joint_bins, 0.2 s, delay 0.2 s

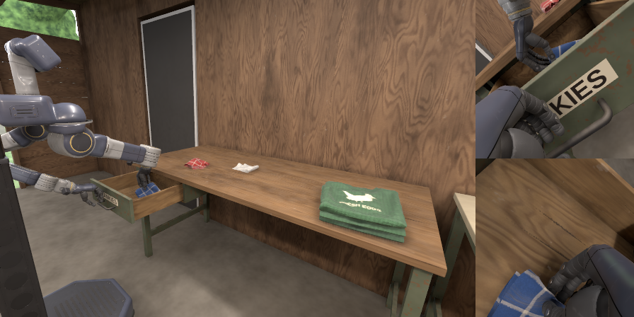R joints -11 69 -85 46 83 -62 -36, 489 133 705, -1 -29 -96, 2 96 -29, 0, tips 16 41 122, 21 56 125, 4 57 124, -12 53 122, -27 55 109. L joints -31 -61 -15 125 98 40 -90, 235 148 704, 35 0 -94, -94 -1 -35, 21, tips 15 -29 124, 21 -65 126, 4 -65 125, -13 -65 121, -27 -68 109. Torso joints 476. Base. Camera -144 -1081 1243, 76 60 -26, 63 -78 2

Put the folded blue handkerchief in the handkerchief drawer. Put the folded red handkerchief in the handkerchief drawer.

110 129 130 104 130 125 123 0 128 128 128 128 128 128 128 128 128 128 128 128 128 128 128 128 128 128 128 128 128 128 55 128 128 128 128 128 128 128 128 128 128 128 128 128 128 128 128 128 128 128
